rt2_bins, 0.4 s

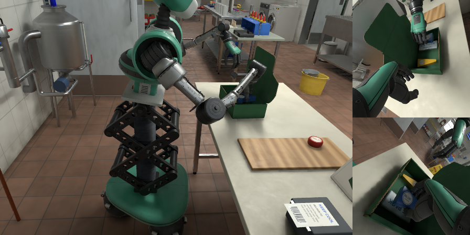R 489 31 865, 13 2 -99, -14 99 0, 35, tips 15 21 124, 21 72 126, 4 69 125, -12 65 122, -28 66 110. L 442 289 954, -5 6 -100, -68 73 8, 33, tips 15 -23 124, 21 -71 125, 4 -71 125, -13 -72 122, -28 -74 109. Base. Camera 146 -1168 1402, -1 87 -49, 100 2 3

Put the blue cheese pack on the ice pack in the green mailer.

0 128 128 96 128 128 128 203 128 127 128 128 129 128 128 128 128 128 128 128 128 128 128 128 128 128 128 128 128 167 128 128 128 128 128 128 128 128 128 128 128 128 128 128 128 128 128 128
